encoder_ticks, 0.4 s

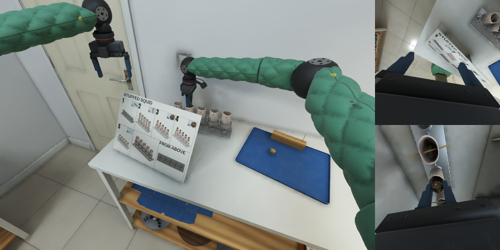R joints 93 18 -102 70 97 -80 -19, 945 -7 147, 0 0 -100, -94 34 0, 26. L joints 105 51 -92 98 -80 98 -132, 806 300 374, 0 0 -100, 0 -100 0, 110. Torso joints 731. Base. Camera 153 3 641, 77 0 -63, 0 -100 0
3111,2250,883,2847,3148,1139,1837,26,3245,2623,996,3159,1142,3159,541,110,731,0,0,2048

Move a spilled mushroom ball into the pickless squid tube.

3111,2252,883,2850,3147,1140,1837,25,3245,2623,996,3159,1142,3159,541,110,731,0,0,2048
